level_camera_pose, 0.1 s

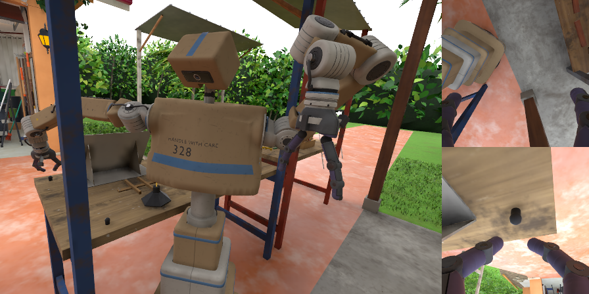R -855 449 1027, -22 87 45, -90 0 -44, 28, tips 0 -23 146, 0 22 146. L 197 155 423, 0 100 0, 44 0 -90, 126, tips 0 75 146, 0 -74 147. Base. Camera 515, 2 24 97, 100 -9 0
R286612507478587545410500456028t500500500i500500500 L549539356500600500544500410126t500500500i500500500 B500500500

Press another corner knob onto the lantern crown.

R286614507478587545410500456028
